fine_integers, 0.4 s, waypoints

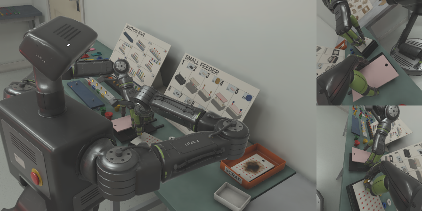R 383 52 891, 0 1 -100, 70 71 0, 9, tips 16 33 124, 24 56 125, 6 59 125, -10 43 56, -22 41 51. L 452 180 844, -5 0 -100, 24 97 -1, 79, tips 16 -1 125, 21 -95 125, 4 -96 126, -12 -96 122, -27 -91 108. Base. Camera -315 -624 1563, 66 56 -50, 67 -74 5
38342,5214,89089,-11939,-29043,-81,914,1602,3334,12392,2407,5629,12526,605,5867,12491,-1006,4298,5585,-2175,4143,5115,45151,17967,84357,-3725,-30652,100,7949,1580,-93,12497,2096,-9528,12512,412,-9554,12563,-1230,-9557,12170,-2715,-9086,10849,0,0,0

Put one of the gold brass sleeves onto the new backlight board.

38342,5214,87289,-11940,-29048,-97,0,1725,4354,12085,2276,5067,12325,608,5309,12261,-1019,4327,5561,-2135,4142,5117,45147,17944,84373,-3726,-30654,89,6511,1482,-1293,12498,2075,-8803,12603,418,-9139,12583,-1193,-9333,12145,-2800,-9174,10787,-6,17,10
